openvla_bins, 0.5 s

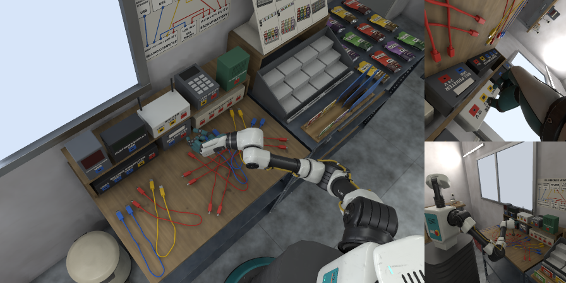R -71 -22 1136, -75 -52 40, -62 77 -16, 13, tips 15 27 125, 16 66 125, 6 43 75, -10 40 66, -21 39 60. Base. Camera 1967, 5 -50 -86

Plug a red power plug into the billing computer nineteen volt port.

128 132 129 119 131 124 34 128 128 128 128 128 128 128 128 128 128 128 128 128 128 128 128 128 128
